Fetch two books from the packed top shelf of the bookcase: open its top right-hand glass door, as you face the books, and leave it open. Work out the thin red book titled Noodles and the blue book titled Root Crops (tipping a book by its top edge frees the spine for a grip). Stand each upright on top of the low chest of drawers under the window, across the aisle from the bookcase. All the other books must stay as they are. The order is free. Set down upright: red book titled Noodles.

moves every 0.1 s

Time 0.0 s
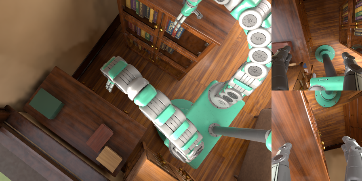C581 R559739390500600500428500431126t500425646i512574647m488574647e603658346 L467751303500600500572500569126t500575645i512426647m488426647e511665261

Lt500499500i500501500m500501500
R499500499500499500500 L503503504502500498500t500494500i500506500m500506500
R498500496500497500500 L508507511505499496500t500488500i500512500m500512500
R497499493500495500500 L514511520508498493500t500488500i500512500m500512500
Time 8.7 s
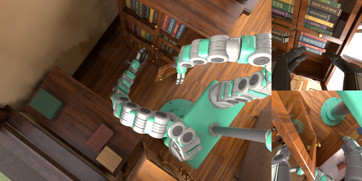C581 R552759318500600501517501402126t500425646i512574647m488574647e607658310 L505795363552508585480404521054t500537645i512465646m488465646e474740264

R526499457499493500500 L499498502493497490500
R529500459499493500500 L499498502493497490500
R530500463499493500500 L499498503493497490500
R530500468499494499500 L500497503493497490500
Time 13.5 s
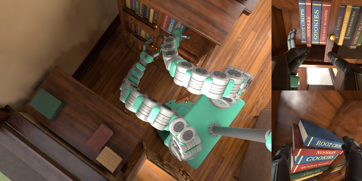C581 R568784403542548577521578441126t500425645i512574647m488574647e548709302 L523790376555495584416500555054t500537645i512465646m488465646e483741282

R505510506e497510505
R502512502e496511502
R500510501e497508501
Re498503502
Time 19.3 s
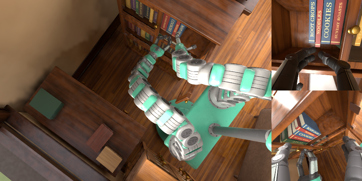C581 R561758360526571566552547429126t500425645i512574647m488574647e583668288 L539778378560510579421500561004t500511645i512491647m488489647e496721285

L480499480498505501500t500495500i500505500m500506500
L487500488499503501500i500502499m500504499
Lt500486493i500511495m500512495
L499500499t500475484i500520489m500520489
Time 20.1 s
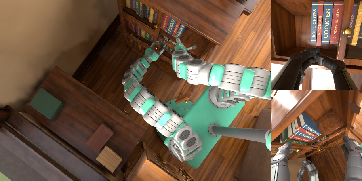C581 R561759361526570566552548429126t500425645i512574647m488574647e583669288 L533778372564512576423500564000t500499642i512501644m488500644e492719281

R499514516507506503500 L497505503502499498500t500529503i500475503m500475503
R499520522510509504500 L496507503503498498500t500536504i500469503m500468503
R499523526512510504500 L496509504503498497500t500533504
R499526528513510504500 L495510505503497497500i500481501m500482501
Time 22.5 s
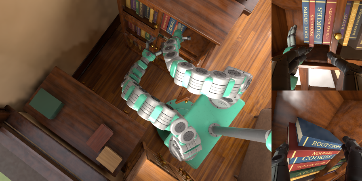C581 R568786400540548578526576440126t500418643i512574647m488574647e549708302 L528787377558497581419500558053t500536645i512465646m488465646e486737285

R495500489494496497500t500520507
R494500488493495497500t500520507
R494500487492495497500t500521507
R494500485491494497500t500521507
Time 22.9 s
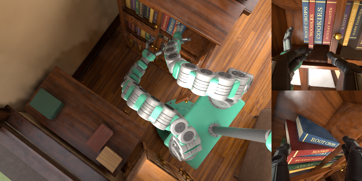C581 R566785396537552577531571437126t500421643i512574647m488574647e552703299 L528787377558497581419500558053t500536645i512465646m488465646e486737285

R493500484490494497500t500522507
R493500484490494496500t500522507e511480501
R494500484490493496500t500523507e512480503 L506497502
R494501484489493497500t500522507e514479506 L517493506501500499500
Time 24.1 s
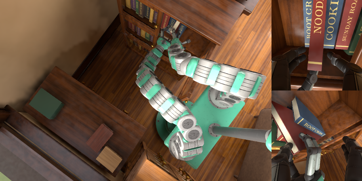C581 R560782380524569568552550431126t500428647i512574647m488574647e565685298 L553781398558494581419500558053t500536645i512465646m488465646e507736302

Rt500514504 L515499522
Rt500514504 L512499517
Rt500513504 L508500511
L503500505
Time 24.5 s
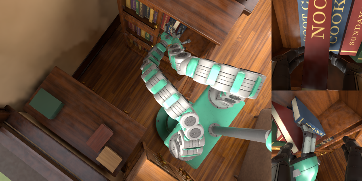C581 R560782380524569568552550431126t500427647i512574647m488574647e565685298 L558781405558494581418500558053t500536645i512465646m488465646e513737308

Rt500513504
Rt500512504
hold
Rt500512503 Lt500495500i500505500m500505500
Rt500512503
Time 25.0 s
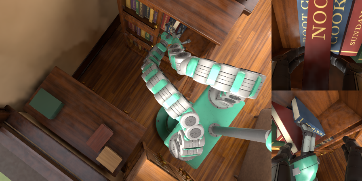C581 R560782380524569568552550431126t500426646i512574647m488574647e565685299 L559781406557494582418500557050t500534645i512467646m488467646e514737308

Rt500512503
Rt500511504 Lt500495500i500505500m500505500
Rt500511504 Lt500495500i500505500m500505500
hold
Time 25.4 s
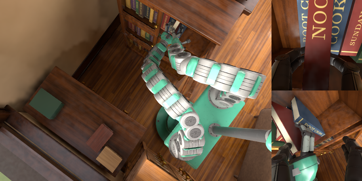C581 R560782380524569568552550431126t500425646i512574647m488574647e565685299 L559781406557494582418500557039t500528645i512472646m488472646e514737308

Lt500496500i500504500m500504500
Lt500496500i500504500m500504500
Lt500496500i500504500m500504500
Rt500511504 Lt500496500i500504500m500504500
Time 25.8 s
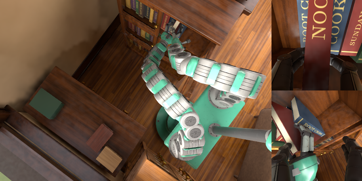C581 R560782380524569568552550430126t500425646i512574647m488574647e565685299 L559781406557494582418500557030t500524645i512477646m488477646e514737308

Lt500496500i500504500m500504500
Lt500501500i500504500m500504500
Li500504500m500504500
Li500504500m500504500
Li500504500m500504500
Lt500494499i500504499m500504499
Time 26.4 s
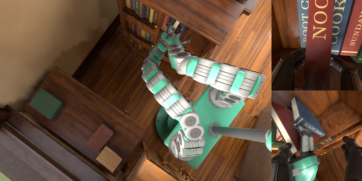C581 R560783380524570568552549430126t500425645i512574647m488574647e565685299 L559781406557494582418500557026t500525645i512482647m488482647e514737308

R502503500 Lt500481493i500513495m500513495
Lt500469486i500522490m500522490
Lt500467483i500525488m500525488
Li500526488m500526488
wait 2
R500494495
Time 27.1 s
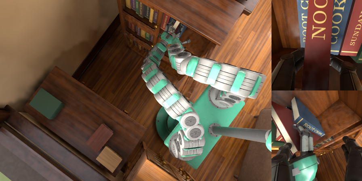C581 R560782380524570568552549430126t500425646i512574647m488574647e565685299 L559781406557494582418500558021t500521644i512483646m488483646e514737308

R499484486
R498476474498501499500t500506502 L500499500
R498471465t500494498 L499498499
R500465466t500490497 L497495495
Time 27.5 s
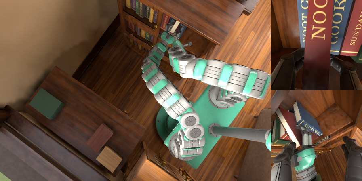C581 R560773370525571566552548429122t500435649i512574647m488574647e573677294 L559781406557494582418500558021t500521644i512483646m488483646e514737308

R502462472t500491497 L493492490499500501500
R502468480 L488491483497500502500
R502475488t500498499 L484493478496500503500
R501487495 L482495473496500503500
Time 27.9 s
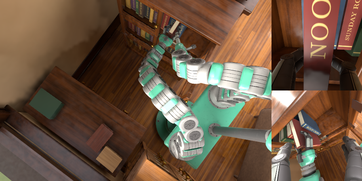C581 R561759361525571566552547429126t500426646i512574647m488574647e584668289 L554779399557499582418500557021t500521644i512483645m488483646e508731301

R501496498t500499499 L479496470496501504500e481480476
L475496466496502504500e479479474
L472497464496503503500e477482473
L470497465497504502500e477485476
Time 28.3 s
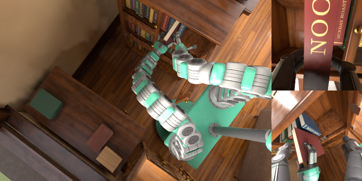C581 R561758360526571566552547429126t500425645i512574647m488574647e584668289 L544778384559508581419500559021t500521644i512483646m488483646e499723289

L471498469497506502500
L477498476498505502500
L484498484499504501500
L492498491
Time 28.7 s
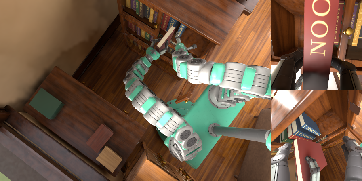C581 R561758360526571566552547429126t500425645i512574647m488574647e584668289 L534778373563513576423501564021t500521644i512483646m488483646e493718282

L497498497
L499498500501500500500
hold
L499498500
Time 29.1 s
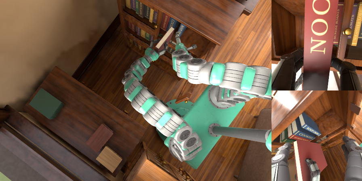C581 R561758360526571566552547429126t500425645i512574647m488574647e584668289 L534778372564513576424500564021t500521644i512483646m488483646e492718282

L489498496501498499500
L476498492501496499500
L463498487501495500500
L454499484500493500500
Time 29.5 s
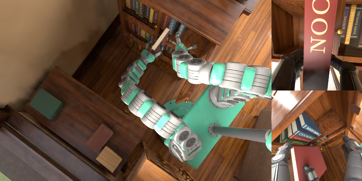C581 R561758360526571566552547429126t500425645i512574647m488574647e584668289 L524778369560512579421500561021t500521644i512483646m488483646e487718276

L450499482500492500500
L449499482500492500500
L448499482500492500500
L449499482500492500500
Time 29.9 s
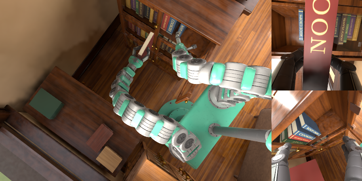C581 R561758360526571566552547429126t500425645i512574647m488574647e584668289 L502778361550513586414500551021t500521644i512483646m488483646e477719264

R500502501501501500500 L450499482500492499500
R499505502502502501500 L449499482500491499500
R499507503503502501500 L449500482500491500500i500525489m500527487
R500508504504503501500 L449500481500491500500
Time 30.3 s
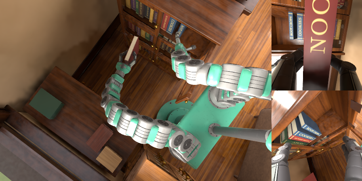C581 R561760361526569567550550429126t500425645i512574647m488574647e581670288 L479778353539513591408501539021t500521644i512483646m488483646e470720253

R500510505504504501500 L449501481500491500500
R500512505505504502500 L450502481500490500500
R500513506506504502500 L451502481501490500500
R499514507506505502500 L450502480501490499500
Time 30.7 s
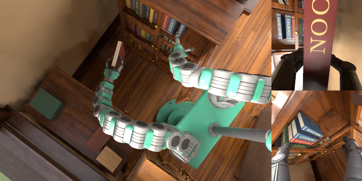C581 R561765364529565571545556430126t500425645i512574647m488574647e574676284 L457779344526513596404501526021t500521644i512483646m488483646e463723243

R498515507506505502500 L450503479500489500500
R498515506506505502500 L450504479500489500500
R499514506506505503500 L450505479500489500500
R499515506506505503500 L451507479500488500500
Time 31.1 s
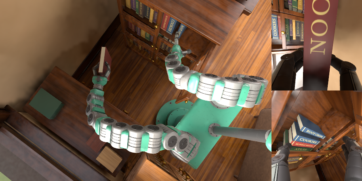C581 R560772367533559574537564432126t500425645i512574647m488574647e566685282 L435782335511514598401501511021t500521644i512483646m488483646e458727235

R499515507506505502500 L451508479500488500500
R498515507505505502500 L452508479500488500500
R498514507506505502500 L452508478500487500500
R499514506506505502500 L453508478500487500500
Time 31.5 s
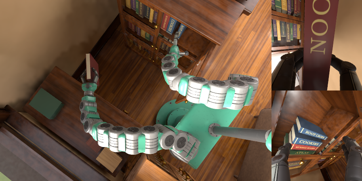C581 R560778370537553576530571436126t500425645i512574647m488574647e557695280 L414786325494514599400502493021t500521644i512483646m488483646e455732228

R500513506505504502500 L453508478500487500500
R500512505504504502500 L452509478500487500500
R500510504504503501500 L452510478500487500500
R500508504504503501500 L453510479500487500500
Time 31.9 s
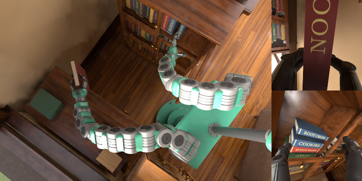C581 R559783372540549577524576440126t500425645i512574647m488574647e551703280 L393791315476515596403502475021t500521644i512483646m488483646e452738226

R500506503 L453509478500486500500
R500505502501502501500 L453510478500486500500
L454510479500487500500
R500500501501500500500 L456508481500487501500
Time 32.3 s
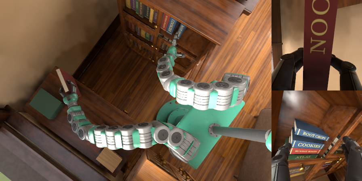C581 R559785373542547577521578441126t500425645i512574647m488574647e549706280 L372795305458516590410502457021t500521644i512483646m488483646e448745227

L466506486500490501500
L477504491500493500500
L488500495500496500500
hold
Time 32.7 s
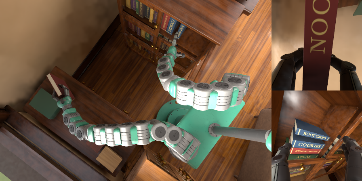C581 R559785373542547578522578441126t500425645i512574647m488574647e549706280 L360798299449517584415502448021t500521644i512483646m488483646e446750228

hold
hold
hold
hold
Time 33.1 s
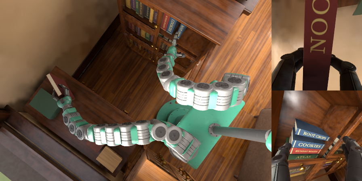C581 R559785373542547578522578441126t500425645i512574647m488574647e549706280 L360798299449517584415502448021t500521644i512483646m488483646e447750229

L500503500
L500508500
L500511500
L500511501501499501500
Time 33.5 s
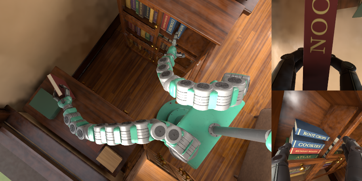C581 R559785373542547578522578441126t500425645i512574647m488574647e549706280 L360801299449517584415502448021t500521644i512483646m488483646e446752229

L499509503
L498506505
L498501503
hold
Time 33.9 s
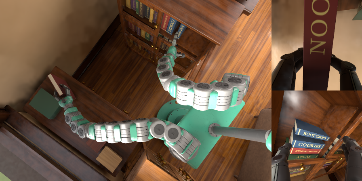C581 R559785373542547578522578441126t500425645i512574647m488574647e549706280 L360804301448516584415502447021t500521644i512483646m488483646e446756231

hold
hold
R506501509 L499501501t500476490i500519493m500521491
R513502520 L499500500500500500500t500491497i500507498m500508497
R519503530e501507520 Lt500501500i500499500m500499500
